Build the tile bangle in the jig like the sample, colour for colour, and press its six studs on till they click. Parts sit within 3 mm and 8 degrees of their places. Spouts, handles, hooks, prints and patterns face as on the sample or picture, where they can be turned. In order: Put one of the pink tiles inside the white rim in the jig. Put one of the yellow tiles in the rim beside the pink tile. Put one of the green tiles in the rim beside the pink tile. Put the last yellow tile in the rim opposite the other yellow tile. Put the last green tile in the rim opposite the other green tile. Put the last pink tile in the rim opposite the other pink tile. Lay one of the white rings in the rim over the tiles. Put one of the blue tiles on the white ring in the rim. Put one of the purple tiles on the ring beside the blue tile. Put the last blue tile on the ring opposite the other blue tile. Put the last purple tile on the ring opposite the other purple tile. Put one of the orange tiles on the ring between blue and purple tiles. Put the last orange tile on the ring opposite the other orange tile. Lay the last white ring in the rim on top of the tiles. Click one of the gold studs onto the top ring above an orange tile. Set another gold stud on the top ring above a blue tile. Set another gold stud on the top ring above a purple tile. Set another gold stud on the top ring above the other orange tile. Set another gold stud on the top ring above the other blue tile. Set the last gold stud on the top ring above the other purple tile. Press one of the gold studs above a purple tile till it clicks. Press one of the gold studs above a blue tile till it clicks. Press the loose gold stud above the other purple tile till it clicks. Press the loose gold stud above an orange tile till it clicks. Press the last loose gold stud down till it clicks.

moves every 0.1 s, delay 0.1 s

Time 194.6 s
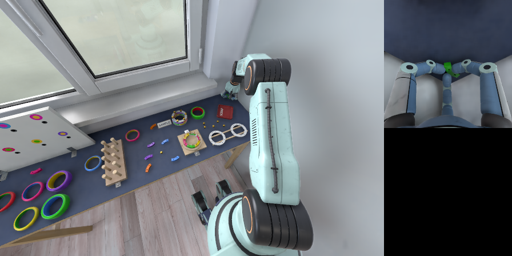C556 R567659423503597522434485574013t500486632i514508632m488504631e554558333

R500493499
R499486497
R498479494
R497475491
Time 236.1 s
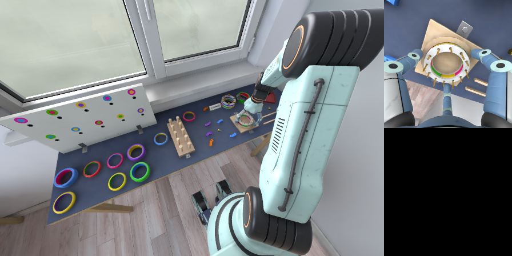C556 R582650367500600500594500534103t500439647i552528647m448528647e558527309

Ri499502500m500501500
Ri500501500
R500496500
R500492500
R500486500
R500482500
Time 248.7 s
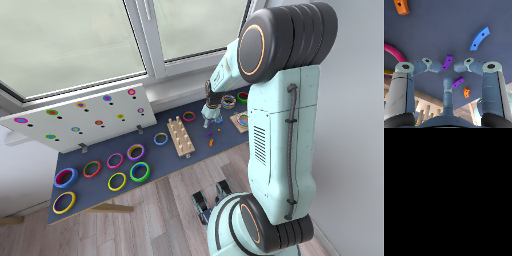C556 R526653362500600500556500417026t500479633i519510632m482510633e535525305

R501509500500501500500
R501511500
R501510500
R500509500
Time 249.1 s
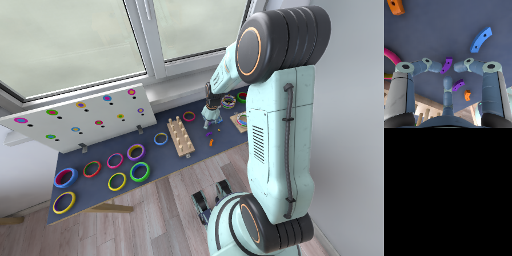C556 R526656362500600500556500417026t500479633i519510632m482510633e534526307

R500507500
hold
hold
R500500500
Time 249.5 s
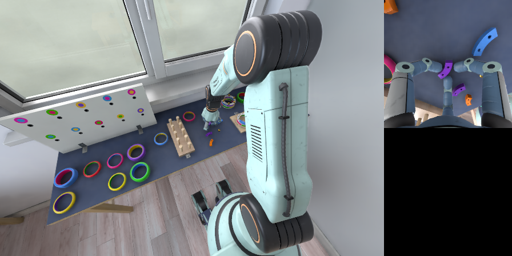C556 R526659362500600500556500417026t500479633i519510632m482510633e534528309

hold
Rt500505500i496498500m504498500
hold
Rt500505500i496498501m504498500
Rt500504500i496498500m504497500
Rt500499500i496498500m504497500
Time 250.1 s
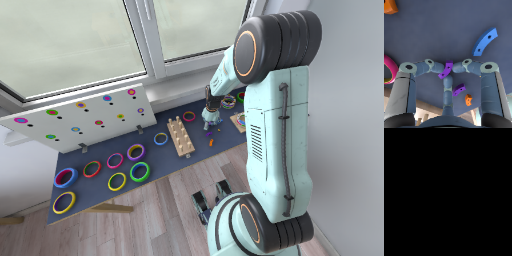C556 R526659362500600500556500417018t500483633i515508633m485509633e534528309

Rt500500499i498499499m502499499
Rt500503497i496498497m503498497
Rt500506496i495497495m504497495
Ri495496496m504497496
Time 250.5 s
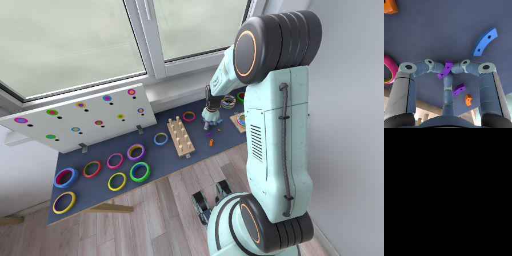C556 R526659362500600500556500417015t500483633i513508632m488507632e534528309

Rt500506497m504496497
Ri498495499
Rm503495498
Rm503495497
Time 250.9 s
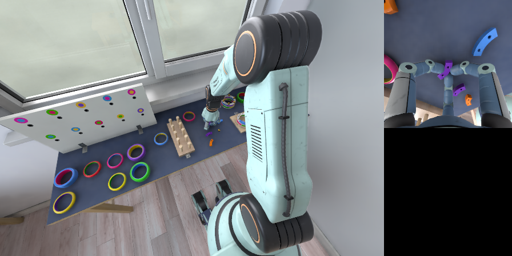C556 R526659362500600500556500417012t500484632i510508631m489508631e534528309

R500499500
R500494500i499494498m503495497
R500487500
R501481500
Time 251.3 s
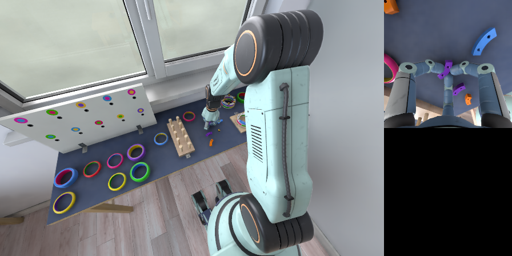C556 R526658362500600500556500417012t500484633i510507631m489507632e534527308

R502478500
R506475500500501500500
R512475499
R520476499499502500500t500507496i500494498m502494497
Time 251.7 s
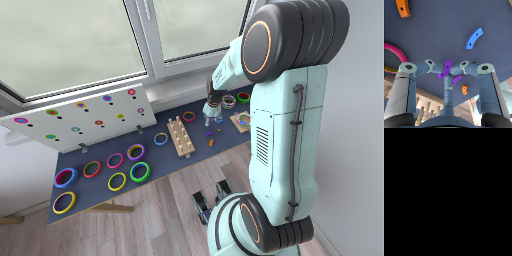C556 R527649362500600501555500417012t500484633i510507631m490507632e536523302

R528479498499503500500
R536485498500504500500
R542491497500504500500
R546496497500504500500
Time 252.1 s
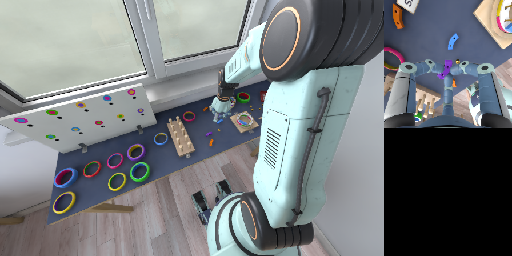C556 R539640361500600500551500414012t500484633i510507631m490507632e541518297

R549499497500504500500
R550500497500505500500
R549501497500505499500
R547502498500505499500
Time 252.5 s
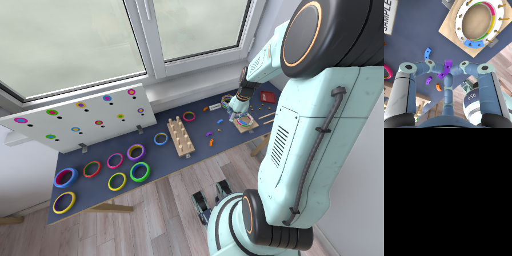C556 R560638359499600500546501411012t500484633i510507631m490507632e548517296

R544503498500504499500i501494499m501494498
R538506497500503499500
R532508498500503499500
R521509499
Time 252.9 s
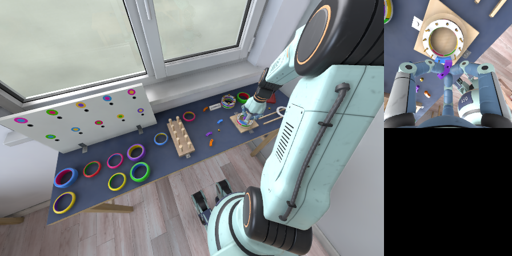C556 R579640358499600500540500408012t500484633i511507632m489507632e554519298

R510509499
R503506499
R501502500
R500500500500501500500
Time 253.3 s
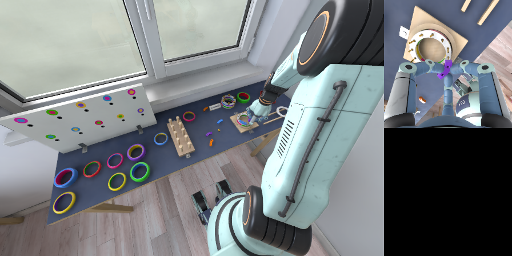C556 R585643357500600500539500408013t500483633i512507632m489507632e558521301

hold
hold
R500500500500499499500
R500501500499498495500
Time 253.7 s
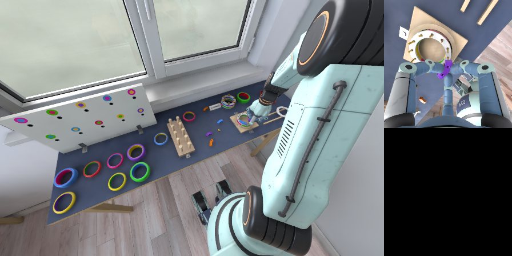C556 R585643357500600500538500407013t500483633i512507632m489507632e558521301

R499502500498498491500
R499503500499498493500
R500504500500499497500
R500505500
